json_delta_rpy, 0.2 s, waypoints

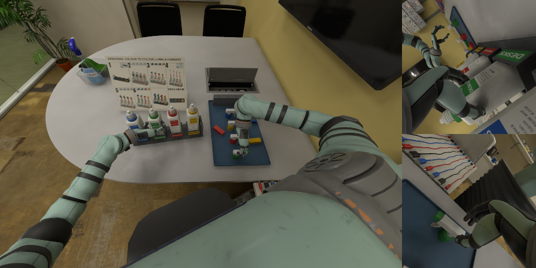R 284 -326 95, 1 1 -100, -90 43 0, 31, tips 13 17 105, 20 61 105, 5 61 105. L 547 -3 128, 83 -51 -24, 52 85 0, 53, tips 13 -7 104, 18 -73 105, 3 -73 105. Base. Head -24 53. Camera 103 -31 649, 49 -24 -84, -40 -92 3

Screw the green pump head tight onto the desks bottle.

{"right": {"position": {"x": -4.4, "y": -2.9, "z": -3.6}, "rotation": {"roll": -0.4, "pitch": 0.3, "yaw": 3.5}, "thumb": {"thumb_x": 0.1, "thumb_y": -0.2, "thumb_z": 0.0}, "index": {"index_x": 0.0, "index_y": 0.1, "index_z": 0.0}, "middle": {"middle_x": 0.0, "middle_y": 0.1, "middle_z": 0.0}}, "left": {"position": {"x": -0.9, "y": 0.1, "z": -1.6}, "grip": 0.45, "thumb": {"thumb_x": 3.0, "thumb_y": -38.0, "thumb_z": -10.0}, "index": {"index_x": -1.0, "index_y": 26.0, "index_z": -5.0}, "middle": {"middle_x": 0.0, "middle_y": 15.0, "middle_z": -3.0}}, "base": {"forward": 0.1, "left": -0.1, "turn_left": 0.0}}
